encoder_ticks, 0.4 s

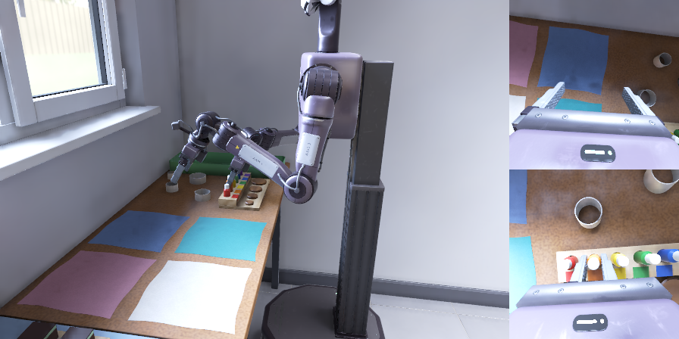R joints 7 24 -53 117 9 -88 48, 406 -43 76, 41 -1 -91, -2 -100 0, 25. L joints 5 5 -12 118 3 -93 9, 528 171 185, 50 -1 -87, 0 -100 1, 110. Torso joints 770. Base. Camera 109 1301 606, 14 -94 -33, -99 -15 1
2125,2322,1449,3382,2149,1044,2597,25,2104,2107,1915,3395,2086,993,2155,110,770,0,0,2048

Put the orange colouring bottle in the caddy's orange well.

2125,2325,1440,3368,2151,1062,2603,22,2104,2107,1916,3395,2086,993,2154,110,770,0,0,2048
